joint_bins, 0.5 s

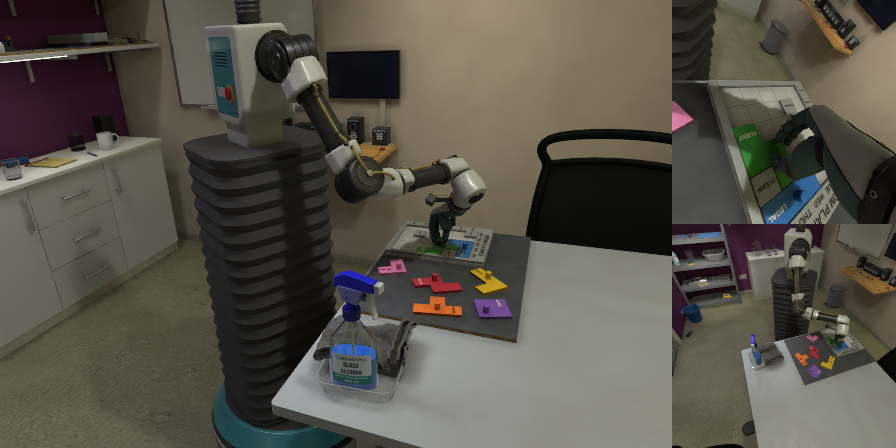R joints 5 32 83 69 -82 -79, 374 -333 47, -2 3 -100, 29 96 2, 21, tips 15 29 124, 24 65 126, 6 65 125, -10 41 58, -21 39 53. Torso joints 444. Base. Camera -603 -1260 664, 51 77 -38, 82 -57 -5

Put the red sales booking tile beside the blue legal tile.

122 140 146 139 124 136 65 128 127 128 128 128 128 128 128 128 128 128 130 128 128 129 128 128 128 128
